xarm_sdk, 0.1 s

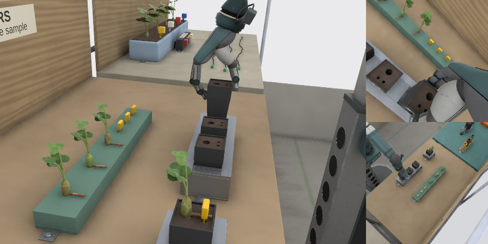R 40 -484 957, 2 36 -93, -6 -93 -36, 53, tips 15 13 124, 22 81 125, 4 82 125. Base. Camera 771 -493 1199, -91 -9 -41, -12 99 5
arm.set_servo_cartesian([40.4, -483.6, 957.4, -158.8, 0.0, -3.9])
arm.set_gripper_position(473)
arm.move_thumb(15.5, 13.2, 124.2)
arm.move_index(21.6, 81.3, 125.2)
arm.move_middle(4.5, 81.9, 125.2)
base.move(0.0, 0.0, 0.0)

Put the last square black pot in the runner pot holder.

arm.set_servo_cartesian([40.4, -483.7, 955.3, -158.7, 0.0, -3.9])
arm.set_gripper_position(340)
arm.move_thumb(15.7, 27.9, 122.0)
arm.move_index(21.2, 71.0, 124.2)
arm.move_middle(3.9, 75.6, 123.9)
